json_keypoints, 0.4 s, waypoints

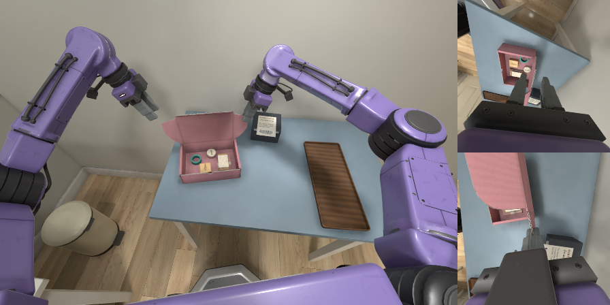R 612 -141 174, 1 36 -93, 100 -1 1, 2. L 614 166 235, -1 -35 -94, 100 -1 0, 30. Base. Head -8 53. Camera 124 -10 634, 60 -8 -80, -14 -99 0
{"right": {"points": [610.6, -184.1, 286.1, 600.6, -141.1, 173.9, 622.6, -141.4, 174.0]}, "left": {"points": [614.6, 208.2, 347.0, 639.0, 165.5, 234.7, 588.7, 166.0, 234.8]}, "base": [0.0, 0.0, 0.000], "head": [-0.139, 0.926]}

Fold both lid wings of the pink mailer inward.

{"right": {"points": [610.4, -184.0, 286.0, 601.4, -141.0, 173.9, 621.7, -141.2, 174.0]}, "left": {"points": [614.4, 202.7, 333.8, 639.0, 159.9, 221.5, 588.7, 160.4, 221.6]}, "base": [-0.1, 0.0, 0.000]}
